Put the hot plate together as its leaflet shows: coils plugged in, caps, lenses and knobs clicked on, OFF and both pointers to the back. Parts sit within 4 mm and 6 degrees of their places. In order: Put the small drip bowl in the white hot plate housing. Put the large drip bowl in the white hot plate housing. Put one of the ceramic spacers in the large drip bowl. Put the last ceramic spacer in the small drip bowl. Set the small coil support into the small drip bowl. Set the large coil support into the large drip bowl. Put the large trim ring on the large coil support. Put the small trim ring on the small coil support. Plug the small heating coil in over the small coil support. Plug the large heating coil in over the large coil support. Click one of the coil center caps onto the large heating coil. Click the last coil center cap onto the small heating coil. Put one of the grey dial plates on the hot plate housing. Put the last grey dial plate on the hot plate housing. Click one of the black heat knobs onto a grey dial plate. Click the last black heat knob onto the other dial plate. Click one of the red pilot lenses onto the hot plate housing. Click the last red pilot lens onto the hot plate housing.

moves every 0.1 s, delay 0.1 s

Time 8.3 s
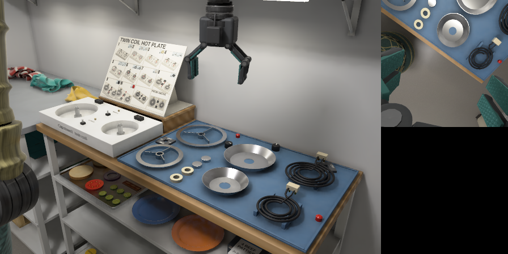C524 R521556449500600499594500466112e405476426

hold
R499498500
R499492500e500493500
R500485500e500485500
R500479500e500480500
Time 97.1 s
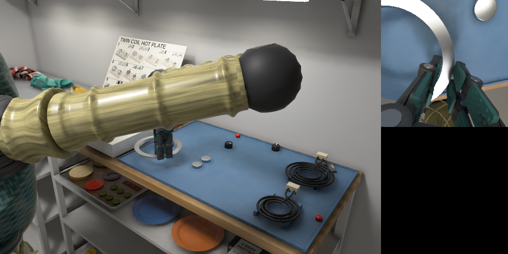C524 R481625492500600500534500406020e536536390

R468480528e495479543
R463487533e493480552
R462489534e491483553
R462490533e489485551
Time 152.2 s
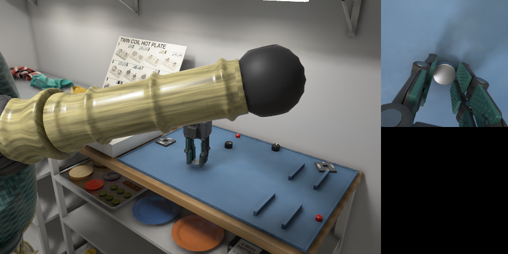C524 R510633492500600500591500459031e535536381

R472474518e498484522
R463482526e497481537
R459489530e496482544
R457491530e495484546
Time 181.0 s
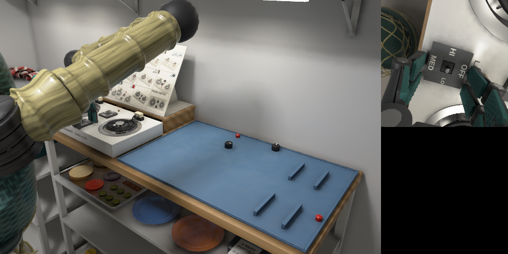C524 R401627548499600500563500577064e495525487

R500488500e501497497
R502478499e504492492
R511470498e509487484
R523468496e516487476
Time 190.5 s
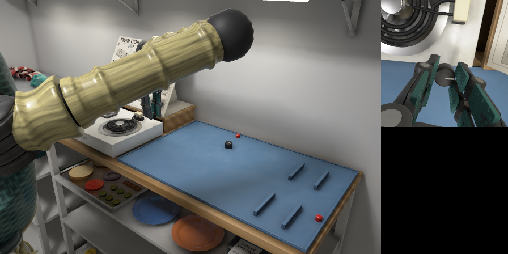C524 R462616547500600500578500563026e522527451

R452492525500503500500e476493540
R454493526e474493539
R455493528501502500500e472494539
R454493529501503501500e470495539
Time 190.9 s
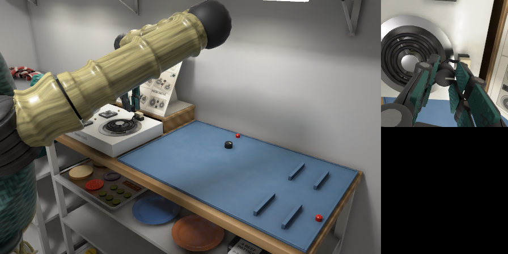C524 R439612560501600500580500560026e510524469

R455493529500503501500e469496537
R458498527501502500500e470500535
R464509523501502500500e474504530
R476517516e483509522
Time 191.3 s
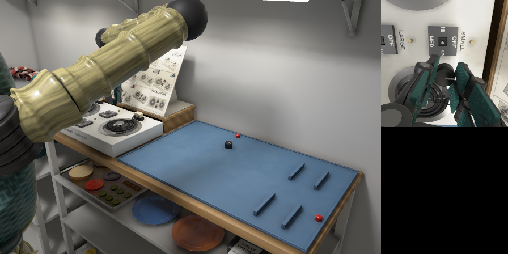C524 R422611571500600500582500557026e496524485

R490521507e494512512
R499517501
R501507499
R500501499
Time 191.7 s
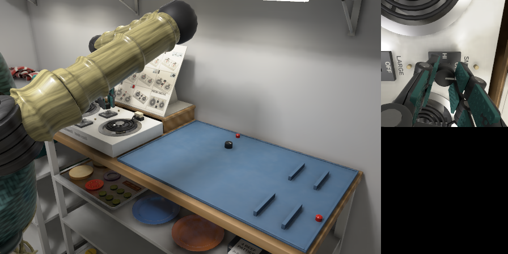C524 R418618574500600500583500556026e495527488

hold
hold
hold
hold
R501500499
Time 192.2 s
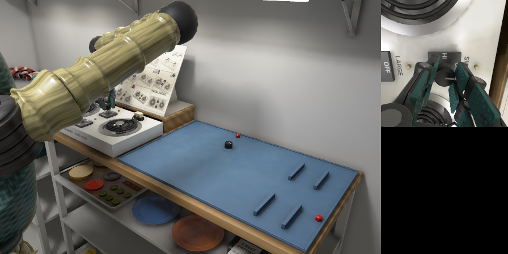C524 R418618574500600500583500556026e495527488

hold
hold
hold
hold
R500501500500499500500
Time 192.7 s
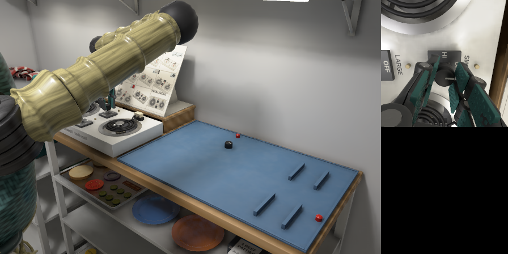C524 R418618574500600500582500557026e495527488

R500502500500497500500
R499502500501496499500
R499502500501497499500
R499503500
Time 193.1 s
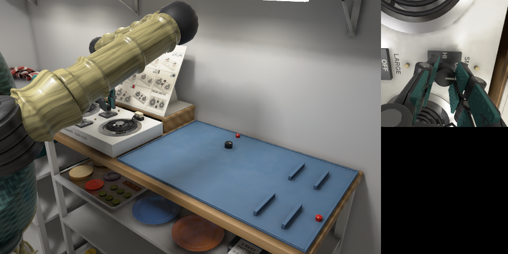C524 R418619574501600501580499560026e495527488

R500505500500499500500
R500507500
R500508500
R500509500e501507502
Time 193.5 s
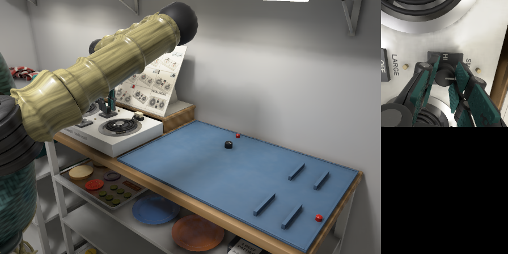C524 R418623574501600501579499561026e495528489

R500508500
R500505500
hold
hold
R500502500
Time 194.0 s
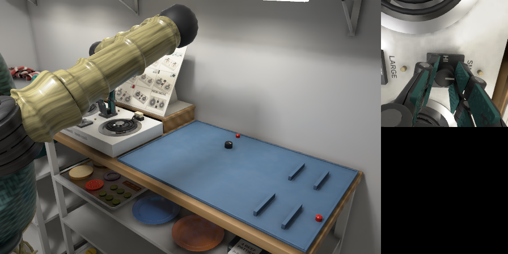C524 R418623574501600501579499561026e495529489

R500499500
R500498500
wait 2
R500498500500500500517
hold
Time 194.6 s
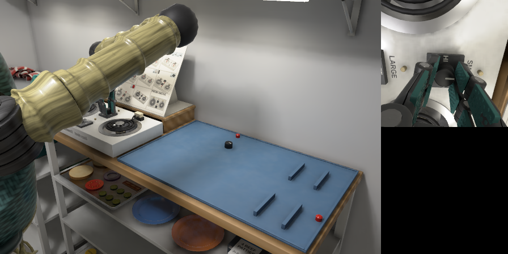C524 R418623574501600501579499561026e495529489

hold
hold
R500495500
R500485500e501495497
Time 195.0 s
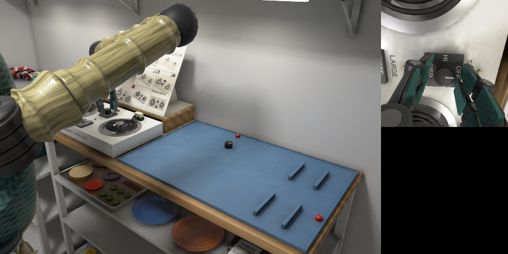C524 R418623574501600501579499561044e495528488

R508478496500503500500e506491490
R521478490500508500500e513487481
R534484485500513500500e520488473
R541493482499516500500e524493469
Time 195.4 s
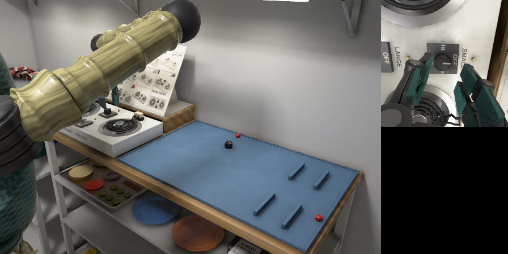C524 R424614571501600501584499554044e500523480

R545500480499517500500e525496467
R545501480500517500500e524495466
R545500480500517500500e523496466
R545500480499517500500e522498466
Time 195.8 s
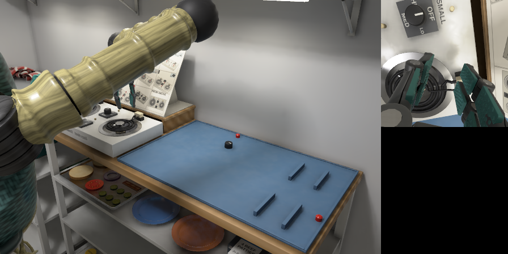C524 R446613561501600501596499527044e511522465

R546500480499517500500e521499465
R546500480500517500500e519499465
R545500480500517500500e517499466
R545501480499517500500e515500467
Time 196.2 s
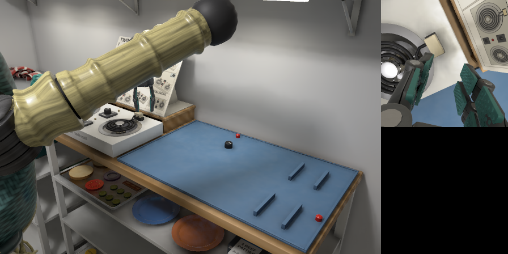C524 R465613553500600501600500504044e520522449

R545501481499517500500e514502468
R546500482500517499500e513502468
R546500482500517499500e511502470
R545501482499517500500e510503471
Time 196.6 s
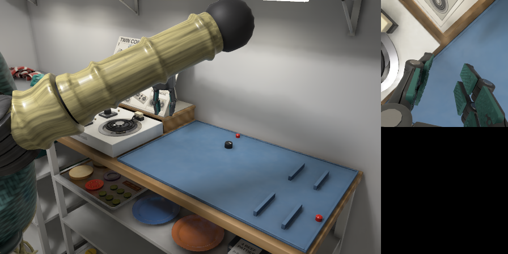C524 R485614545501600500597500478044e526523435

R546500483499517500500e509504472
R547500484500517499500e508503473
R547500484500517499500e508504474
R547500485500517500500e507505476
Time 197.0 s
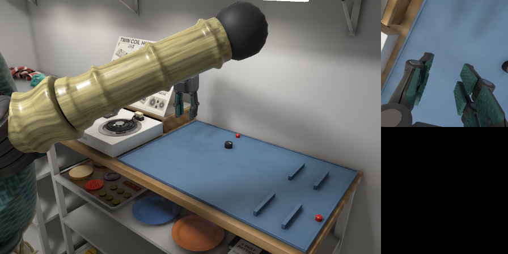C524 R509614536500600500587500450044e530525422

R547500486500517500500e505504478
R547500485500517500500e504504480
R546503485500517499500e505507482
R543508487500516499500e505509486
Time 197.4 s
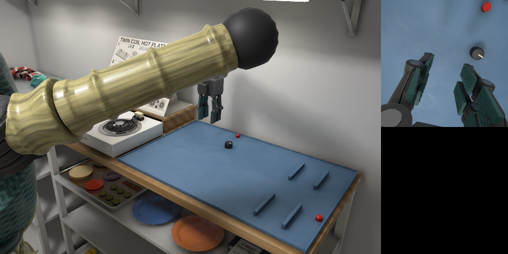C524 R527614530500600500573500431044e533527412

R534517490499512500500
R520527494499507500500
R508530498500503499500
R502525499e503511503
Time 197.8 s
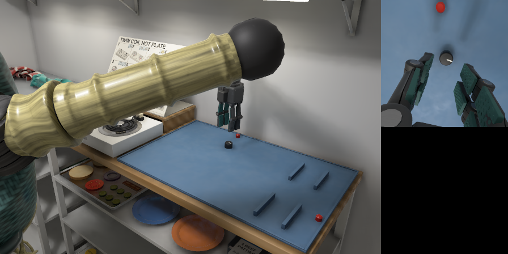C524 R540624526499600499561500421044e534532411

R499516500
hold
hold
hold
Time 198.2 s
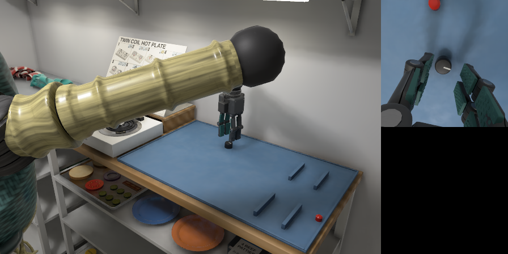C524 R540630526500600499561499421044e535534412

hold
hold
R499500501
hold
hold
